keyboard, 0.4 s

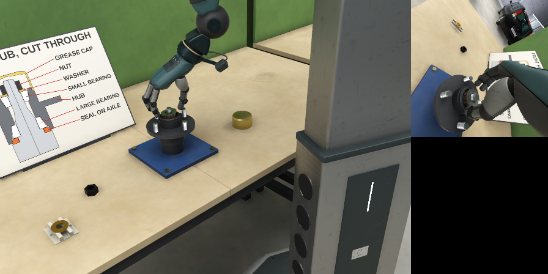R -113 465 958, -8 97 21, -93 0 -36, 48, tips 15 15 124, 24 78 126, 6 78 126. Base. Camera 599, -2 50 87, 100 5 0

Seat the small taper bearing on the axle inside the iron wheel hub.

> r4 w1 k7 e10 l1 x1 index 0 -1 0 middle 1 0 0
